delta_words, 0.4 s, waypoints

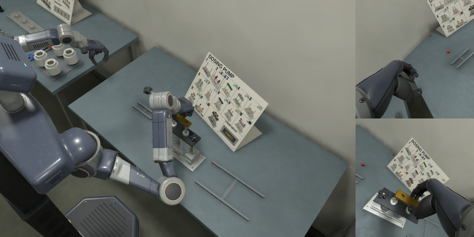R 6 990 766, 0 100 0, 67 0 74, 20, tips 15 29 124, 24 63 125, 6 63 125, -10 43 56, -22 42 51. L -392 1015 1138, 0 100 0, -79 0 -61, 32, tips 15 -23 124, 23 -70 125, 6 -71 125, -10 -40 66, -21 -39 59. Base. Camera 2123, 0 79 61, 100 0 0

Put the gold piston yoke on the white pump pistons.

R left 1 down 2 away 3 tipaway 2 ccw 1 close 15t501512497i499494498m499494497r500499500l501500500 L right 0 open 1t501500499i500500500m500500500r500500500l500500500 B500500500
